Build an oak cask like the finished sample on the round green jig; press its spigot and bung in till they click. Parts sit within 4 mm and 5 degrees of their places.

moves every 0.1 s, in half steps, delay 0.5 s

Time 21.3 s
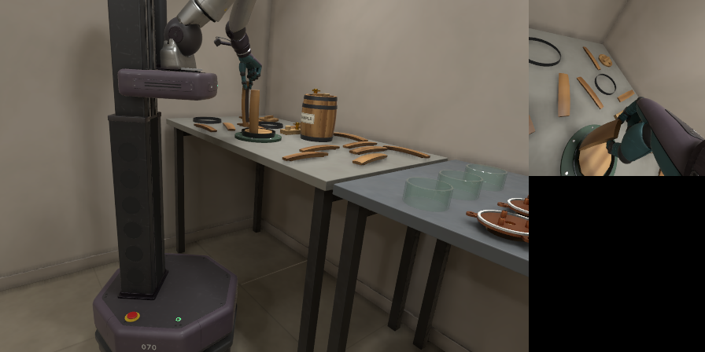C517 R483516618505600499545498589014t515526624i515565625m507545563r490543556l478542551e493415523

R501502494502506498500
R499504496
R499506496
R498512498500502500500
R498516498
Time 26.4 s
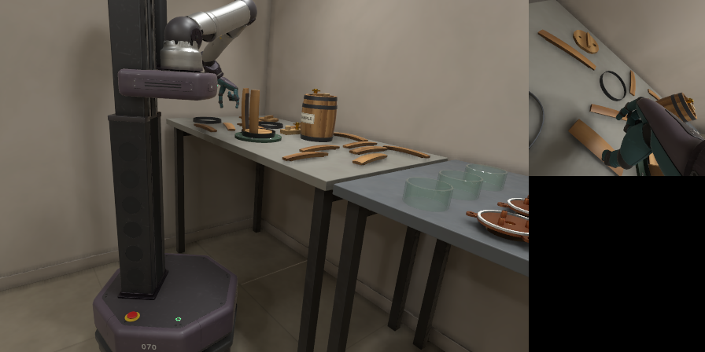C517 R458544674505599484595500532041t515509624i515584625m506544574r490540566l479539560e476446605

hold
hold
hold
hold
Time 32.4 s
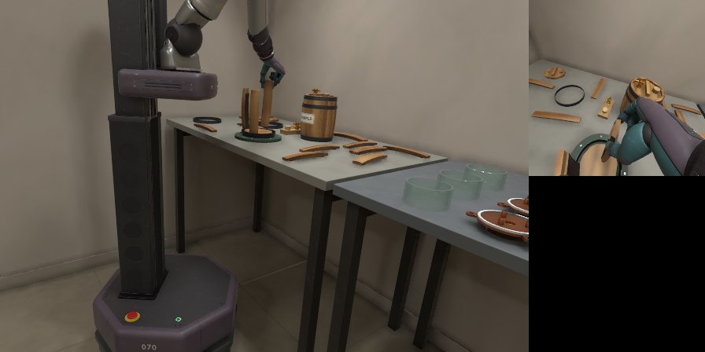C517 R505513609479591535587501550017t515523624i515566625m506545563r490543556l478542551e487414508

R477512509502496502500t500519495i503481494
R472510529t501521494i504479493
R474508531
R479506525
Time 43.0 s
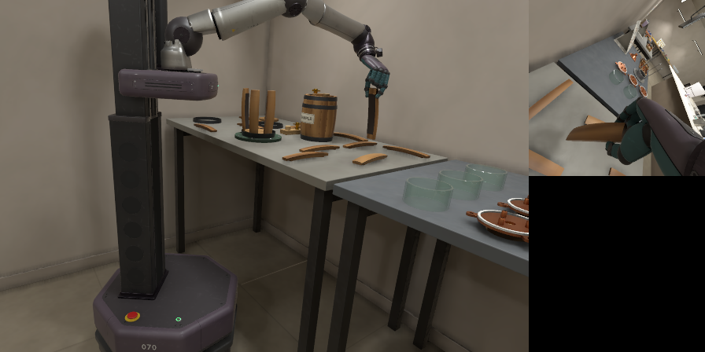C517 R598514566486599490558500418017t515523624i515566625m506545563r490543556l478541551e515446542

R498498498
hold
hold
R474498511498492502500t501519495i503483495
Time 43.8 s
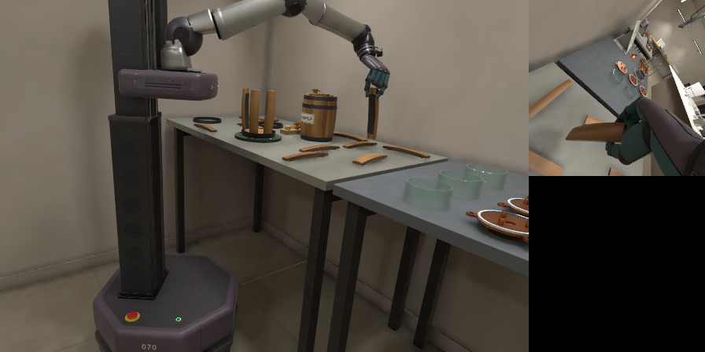C517 R598514566486599490558500418017t515523624i515566625m506545563r490543556l478541551e515445542

R357496572493460505500
R355498572493460507500e467450502
R357498574493460507500
R357498576493460505500
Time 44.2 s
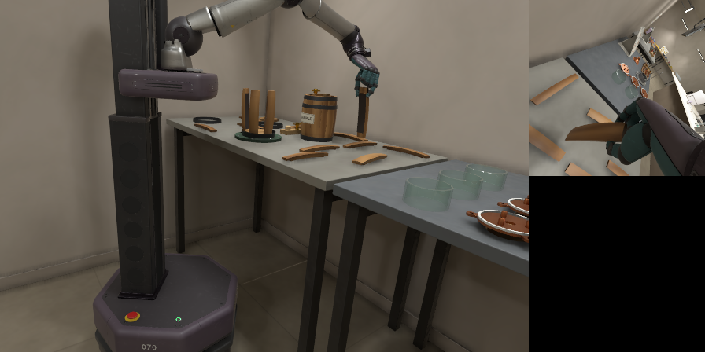C517 R588514571486598487566500425016t515524624i515566625m506545563r490543556l478541551e512439540

R358498582493460505500
R363498589493462505500
R369498594491462505500
R372498598492460503500
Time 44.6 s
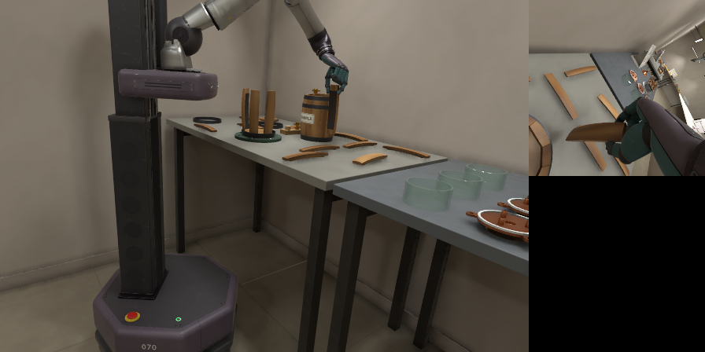C517 R563514585487597480582499443016t514524624i515566625m507545563r490543556l478541551e505427538

R374498600492460503500
R376498601492460501500
R378498597492462501500
R385498592494464501500
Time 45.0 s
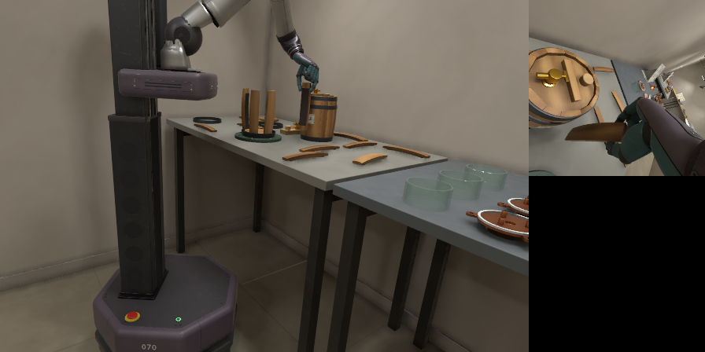C517 R538513600491596472594499465016t514524624i515566625m507545563r490543556l478541551e500421544

R396498583494468501500e480520576
R408498573494470499500t502521494e481522568
R420500556494474499500
R440504524496480499500
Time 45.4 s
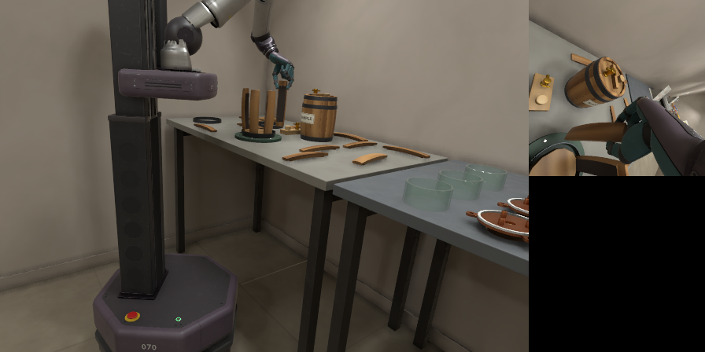C517 R517513618498594465599499490016t514524624i515566625m507545563r490543556l478541551e497421557

R461508489498486500500
R485510464
R498510453
R505508458
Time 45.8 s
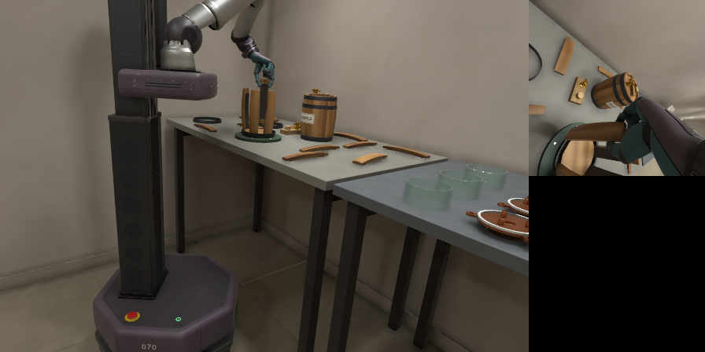C517 R499513634505592461599499511015t515525624i515565625m507545563r490543556l478541551e493424571

R504506468
R501502480
hold
hold
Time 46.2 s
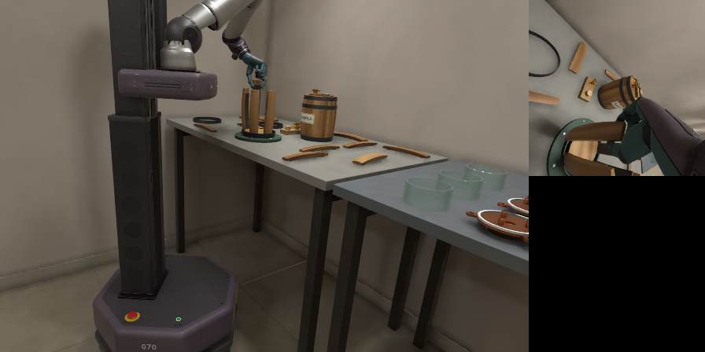C517 R493515632508592461598499519015t515525624i515566625m507545563r490543556l478541551e491424574

hold
R498502498500500498500
R496504497501502496500
R496506497
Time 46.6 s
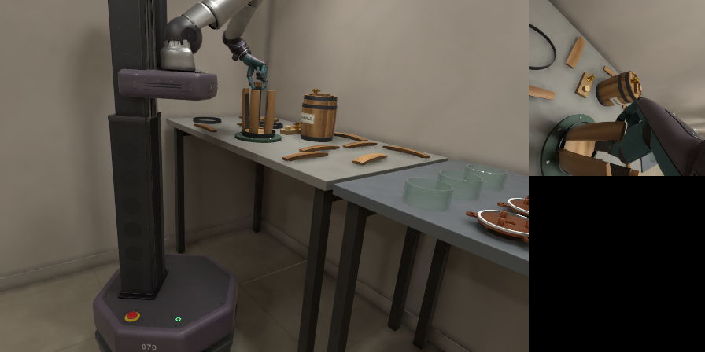C517 R494516627508592461598499519015t515525624i515566625m507545563r490543556l478541551e492422570

R496506497
R497512496
R497516496
R498512498
hold
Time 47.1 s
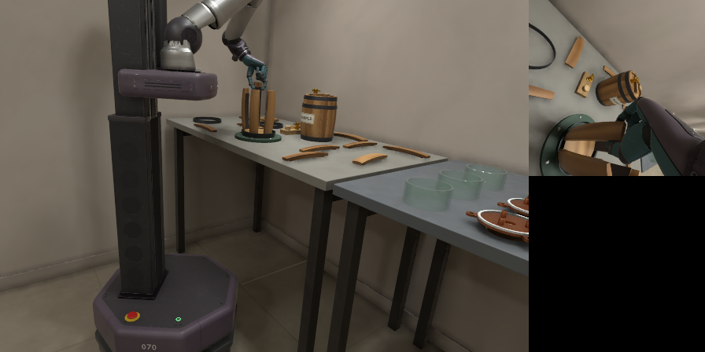C517 R493517627509592461598498518015t515525624i515566625m507545563r490543556l478541551e492422570

R498500500
hold
hold
R499502496502500500500t503520494
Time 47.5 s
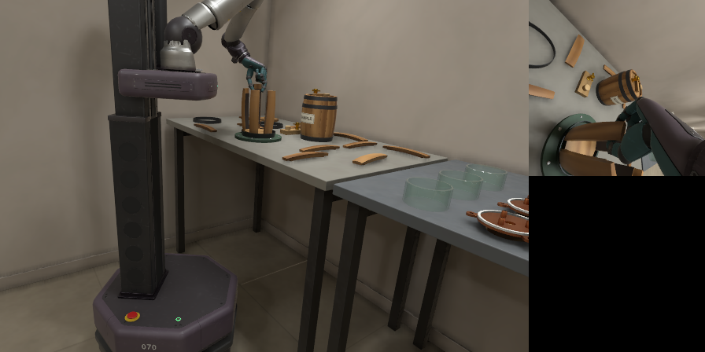C517 R493519627509591461598497518015t515525624i515566625m507545563r490543556l478541551e493423571

R499508494
R501514494502500500500
R501516494502500500500
R499512496
R497508496
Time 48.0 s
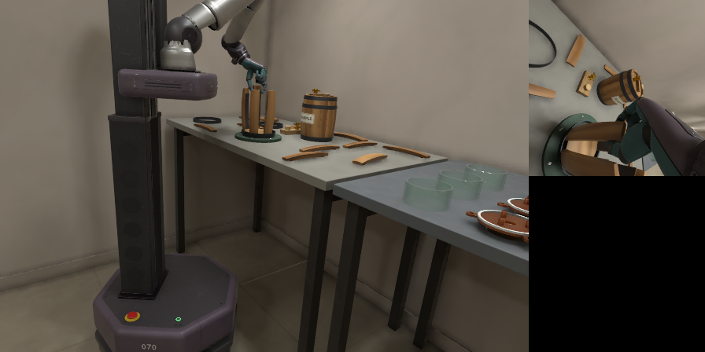C517 R493520627509591461598497518015t515525624i515566625m507545563r490543556l478541551e493424572

hold
hold
hold
R498492498
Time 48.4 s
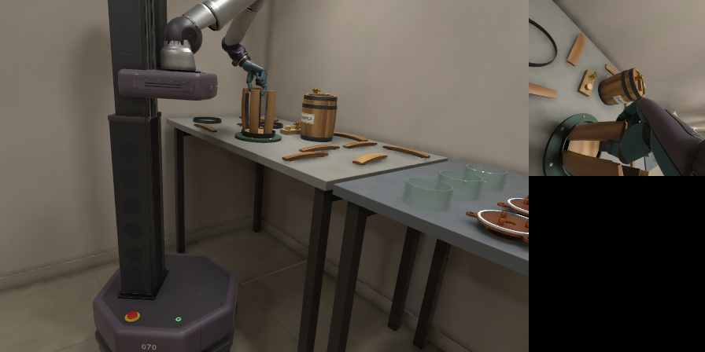C517 R494523626509592462598498518015t516525624i515566625m507545563r490543556l478541551e493425572

R498482498
R498482498
hold
hold
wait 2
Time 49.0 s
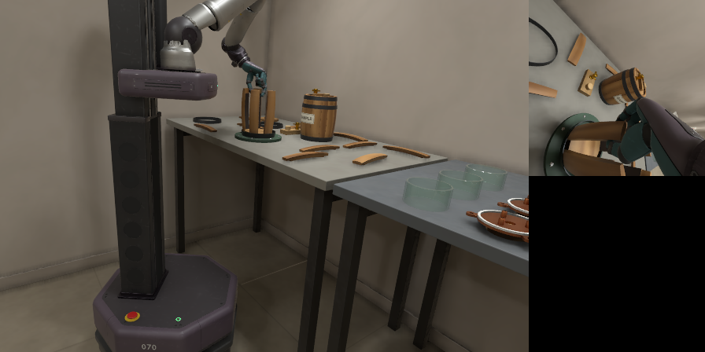C517 R493523626509592462598498518015t515525624i515566625m507545563r490543556l478541551e494425572

hold
R499500492500496498500
R500502488500492498500
R500504488
R499506494
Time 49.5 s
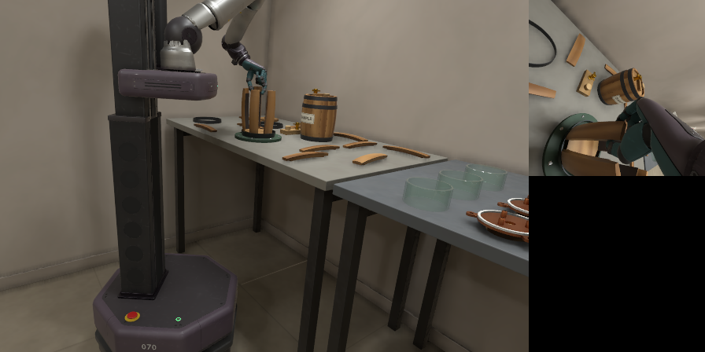C517 R493521626509592462598498518015t516525624i515566625m507545563r490543556l478541551e493424571

R498512498
R498516498
R498512498
hold
hold
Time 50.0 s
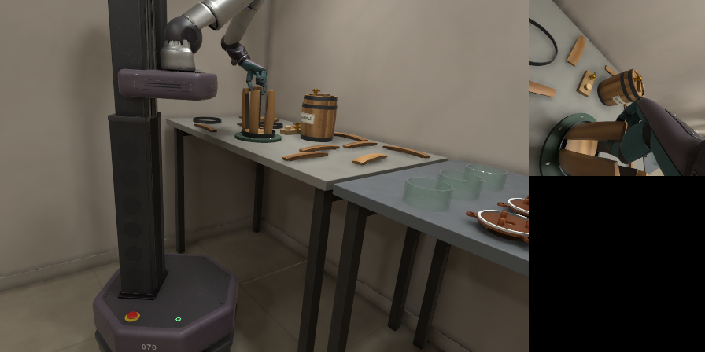C517 R494521625511592462598497521015t516525624i515566625m507545563r490543556l478541551e493423570

R496494497
R498484498
R499482496
Rt500519494i503480493
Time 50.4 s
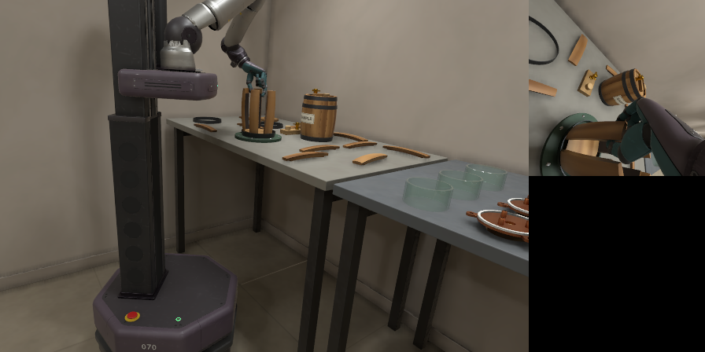C517 R494523625511592462598497521015t515526624i515566625m507545563r490543556l478541551e494424571

hold
hold
hold
R499500496
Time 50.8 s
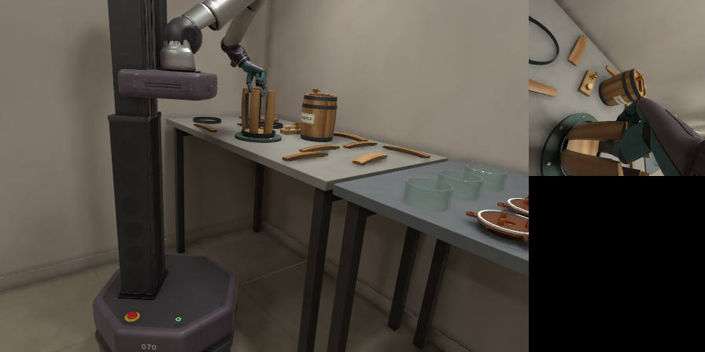C517 R494523625511592462598497521015t516526624i515566625m507545563r490543556l478541551e493424571

R499502492
R499504492500498500500
R499506496
R498510498
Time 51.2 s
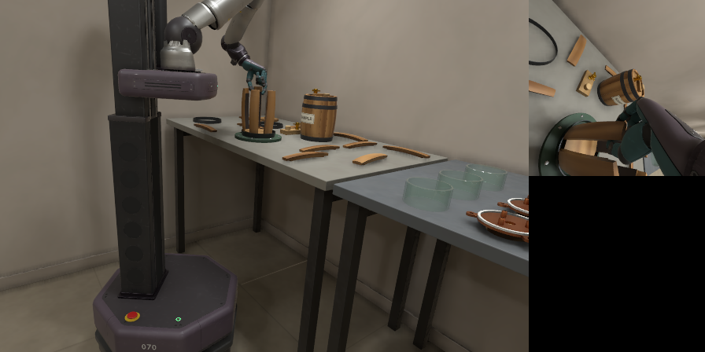C517 R494521625511592462598497521015t515525624i515565625m507545563r490543556l478541551e493423570

R498516498
R498512498
hold
Rt503519495
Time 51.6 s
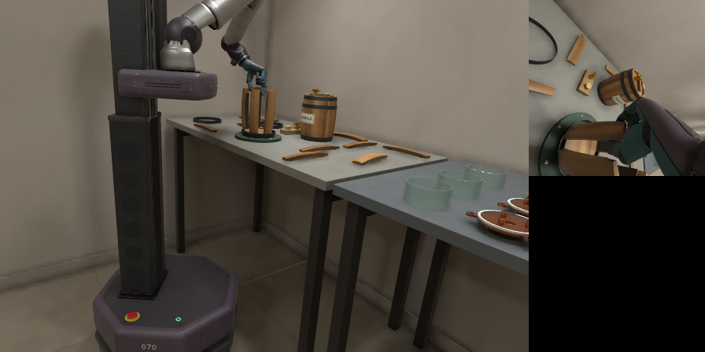C517 R494522624511592462598497521015t515525624i515565625m507545563r490543556l478541551e493423570

hold
hold
R496480497
R496460497
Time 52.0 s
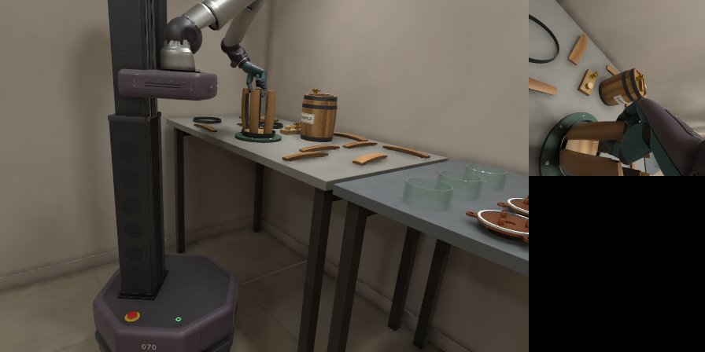C517 R494524624512592462598497522015t514525624i515565625m507545563r490543556l478541551e494424570

R498460498
R498476498
hold
hold
hold
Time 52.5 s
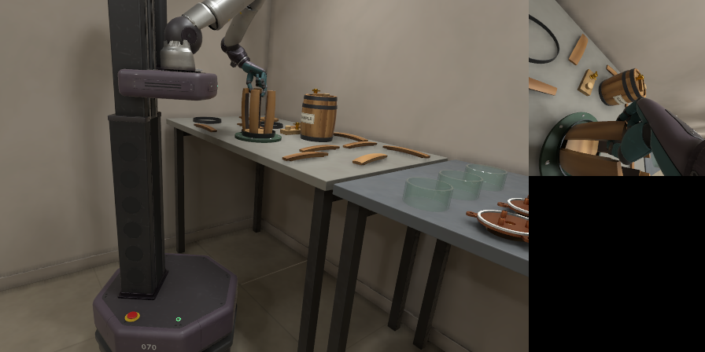C517 R494522624511592462598497522015t514525624i515565625m507545563r490543556l478541551e493424570

R498500502500502498500
R497500504500504498500
R497502504
R498504500
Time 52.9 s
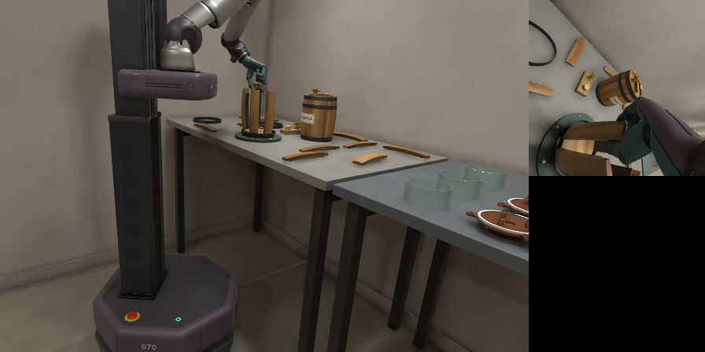C517 R494518624511592462598497522015t515525624i515565625m507545563r490543556l478541551e492421568

R498512498
R498516498
hold
R498506498
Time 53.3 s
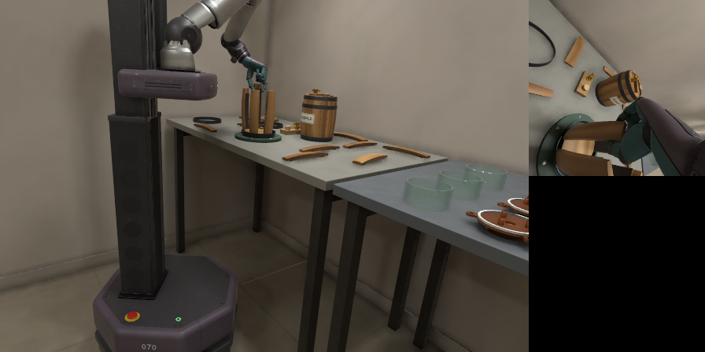C517 R494519625511592462598496520015t515525624i515565625m507545563r490543556l478541551e492421569

hold
hold
hold
R498504502498500500500
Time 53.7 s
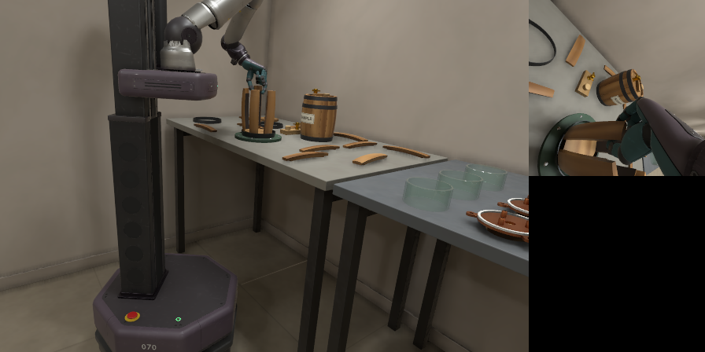C517 R494521625511592462598496520015t515525624i515565625m507545563r490543556l478541551e492423570

R497508504496500499500
R497514506494500499500
R497514504494500499500
R496512501
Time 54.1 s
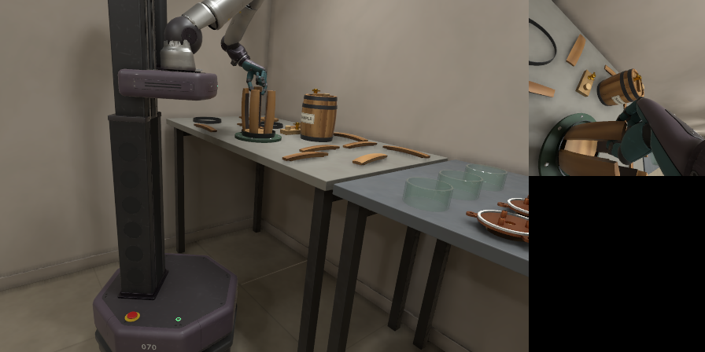C517 R494521625511592462598496520015t515525624i515565625m507545563r490543556l478541551e493423571

R496510499
hold
Rt506517495i503484495
Rt504513497
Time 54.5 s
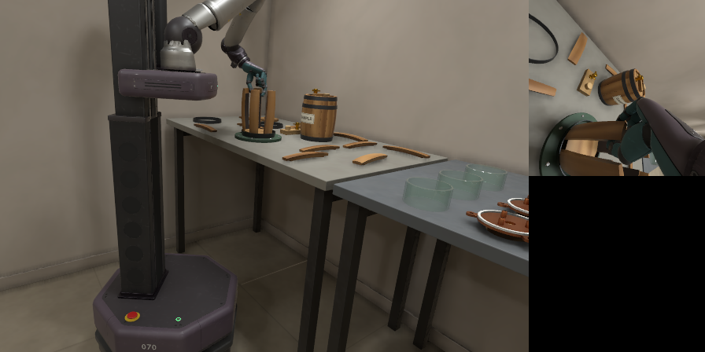C517 R494523626511591460598497520015t515525624i515565625m507545563r490543556l478541551e493425573

hold
Rt504512497i502486495
R495498507
R496498503t505502500i501496499m500500502r500499502l500500501e506506501
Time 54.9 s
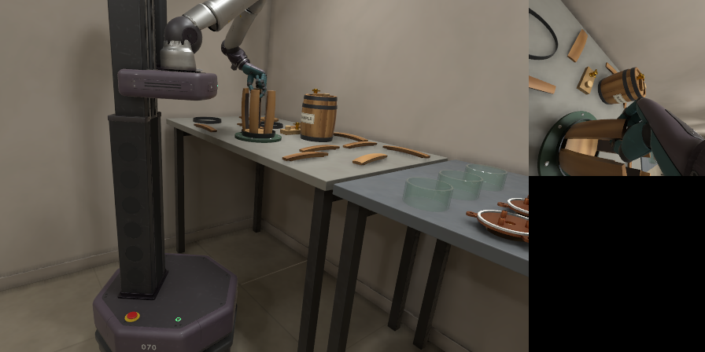C517 R494525625512590458598497520001t512535621i516557623m507545562r490543556l478541551e493426574

R498494500500500500500t504485503i499515502m500499507r500499504l500499503
R498474500t504473503i498527502m500499510r500497507l500499505
R498448500t504472502i499529501r500498508l500499504
R499418494t502481500m500500505
R504406486502502500500t500493500i500506500m500500503r500500502l500500502
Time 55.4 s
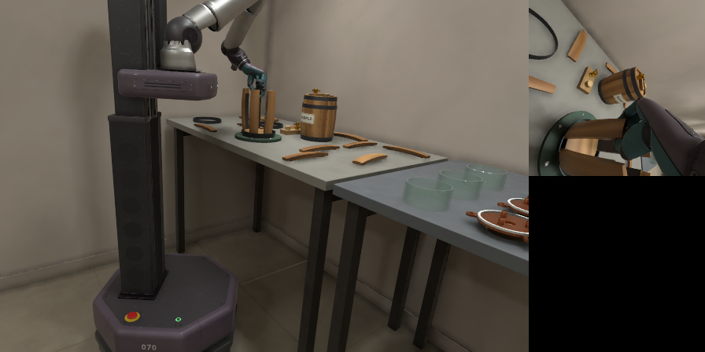C517 R494525624512590458598497520000t511538621i516555623m507545562r490543556l478541551e493426574

R520422468504506501500t500499500r500500501
R541450447508512501500r500500501
R567476420512520502500l501500501
R586488400516526502500
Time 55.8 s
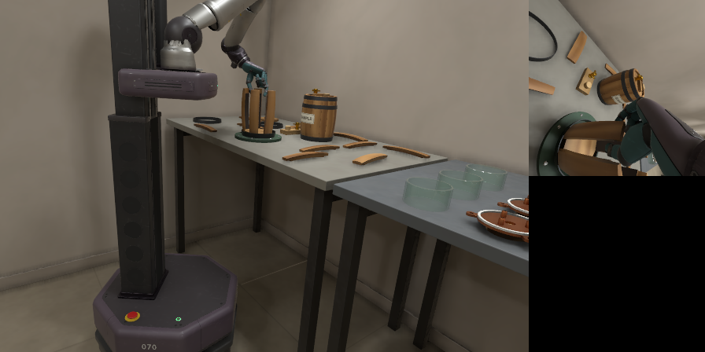C517 R494521625512590458598497520031t515515625i515579625m507543572r490540563l478540556e493424572

R596496386518528502500e498474381
R598502382518528502500l500499501
R598514382518528500500
R596526384518530500500
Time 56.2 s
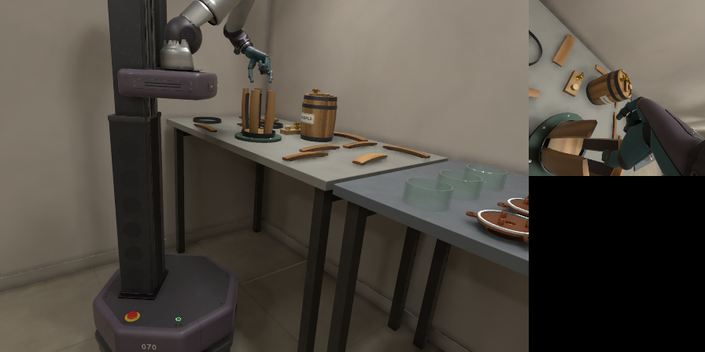C517 R497508620510591460599497517041t515509624i515585625m507543574r490540566l478540557e490415561

R594542385518530498500l500500501
R592552387520530499500
R591558389519528496500
R589558389519528494500
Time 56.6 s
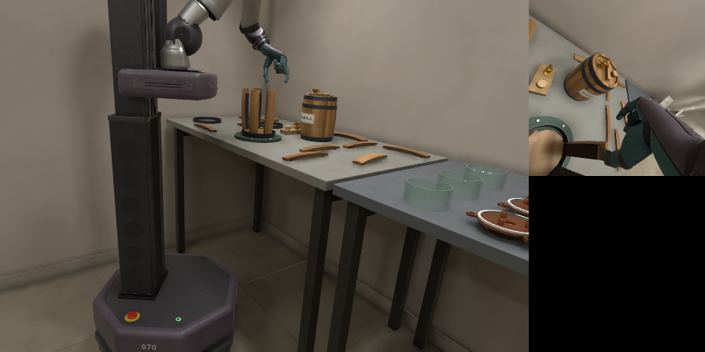C517 R514507602503595469600497500040t515509624i515585625m507543574r490540566l479540558e489410540

R589560389519528494500e521538434
R589560389519530494500e523544432
R589560389517530492500e524548437
R587560390517530492500e524550441
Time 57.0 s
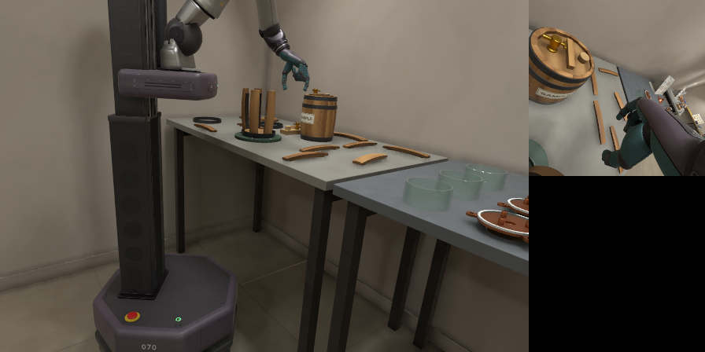C517 R531514582498598480598498481040t515509624i515585625m507543574r490540566l478539559e488410525

R587560392517528490500e524554443
R587560390517528490500e521558444
R587560390515530490500e523564447
R587560392515530490500
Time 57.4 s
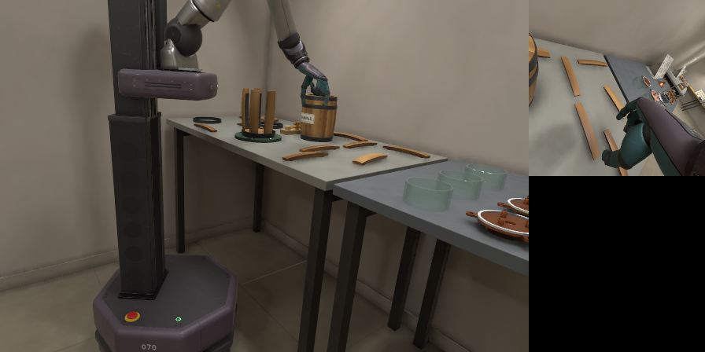C517 R548525562498600492593499464040t515509624i515585625m507543574r490540566l478539560e492416513

R581566402514528488500
R570570412511524489500
R546568441507516491500
R524558469505508495500
